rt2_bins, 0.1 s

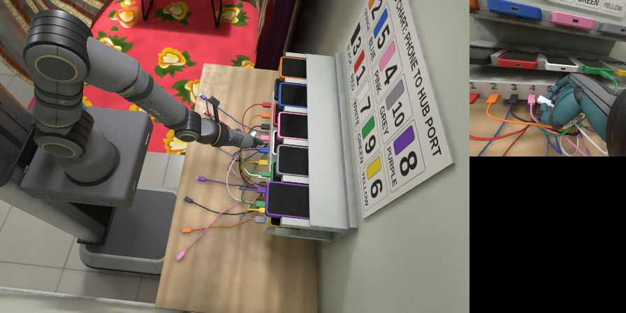R 497 119 107, 37 52 -77, 89 -44 13, 3, tips 15 27 90, 15 47 91, 6 37 53. Base. Camera 459 -325 832, -1 46 -89, 99 10 4

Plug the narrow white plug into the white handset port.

0 130 127 128 128 129 114 255 128 128 128 128 128 128 128 128 128 128 128 128
